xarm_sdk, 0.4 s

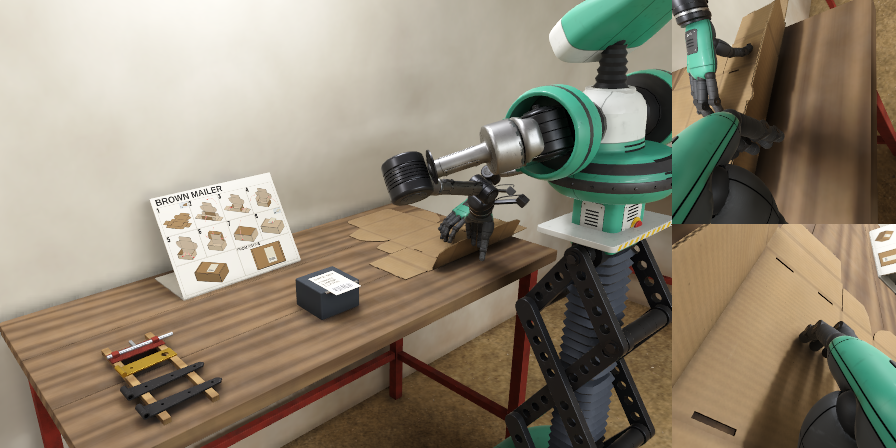R 482 -118 846, 2 3 -100, 4 100 3, 96, tips 15 -37 104, 21 130 107, 4 131 108, -13 131 104, -31 125 83. L 279 55 918, -2 8 -100, -61 79 8, 96, tips 15 12 123, 21 -104 125, 4 -107 125, -13 -107 121, -27 -104 103. Base. Camera -690 1292 1559, 75 -56 -34, -61 -79 -3
right.set_servo_cartesian([482.3, -118.4, 846.0, 178.4, 1.4, 177.7])
right.set_gripper_position(850)
right.move_thumb(14.7, -37.5, 104.5)
right.move_index(21.2, 130.3, 106.7)
right.move_middle(4.2, 130.9, 107.6)
right.move_ring(-12.7, 130.8, 104.4)
right.move_little(-31.0, 125.0, 83.2)
left.set_servo_cartesian([279.2, 54.6, 917.5, 175.7, 1.6, -142.4])
left.set_gripper_position(850)
left.move_thumb(14.9, 11.8, 123.1)
left.move_index(21.0, -104.1, 124.8)
left.move_middle(4.3, -106.8, 125.3)
left.move_ring(-12.5, -106.7, 121.4)
left.move_little(-26.9, -103.7, 102.5)
base.move(0.0, 0.0, 0.0)

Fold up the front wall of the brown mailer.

right.set_servo_cartesian([476.4, -123.0, 824.4, 180.4, 0.1, 178.0])
right.move_thumb(16.8, -27.5, 111.5)
right.move_index(21.3, 129.8, 107.6)
right.move_middle(6.2, 104.7, 118.4)
right.move_ring(-12.6, 130.8, 104.3)
right.move_little(-31.1, 125.5, 83.7)
left.set_servo_cartesian([283.1, 114.8, 903.6, 176.9, -0.7, -159.9])
left.move_thumb(15.0, 12.2, 123.1)
left.move_index(21.1, -106.3, 124.4)
left.move_middle(4.3, -107.0, 124.9)
left.move_ring(-12.6, -106.8, 121.0)
left.move_little(-29.1, -105.6, 101.9)
base.move(0.1, 0.0, 0.0)
